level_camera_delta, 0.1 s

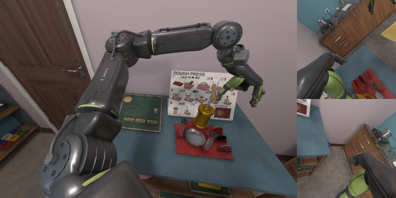R 496 322 -62, 0 100 0, 78 0 63, 96, tips 15 -12 123, 21 106 124, 4 106 125, -13 107 122, -28 104 102. L 302 248 309, 0 100 1, -97 0 23, 95, tips 14 4 123, 23 -104 125, 6 -106 125, -10 -41 66, -22 -39 59. Base. Head 51 38. Camera 573, 0 62 79, 100 0 0

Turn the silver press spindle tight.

R500500500500500500500 L475501521499500500501t503503500i500498500r500500500l500500500 B500500500
